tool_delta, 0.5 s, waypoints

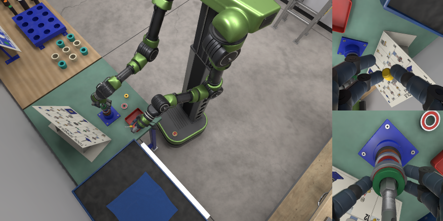R -374 1254 572, 0 100 0, 100 0 2, 38, tips 0 -28 145, 12 28 146, -12 27 146. L -155 1126 389, -57 82 -2, -33 -26 -91, 12, tips 0 12 146, 12 -24 147, -12 -11 147. Base. Camera 2257, 2 92 40, 100 -3 0

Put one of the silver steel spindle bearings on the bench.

R508502394500500501485t500512497i500489497m500492498 L500500500500501499488t500492497i500500500m500512496 B500500500
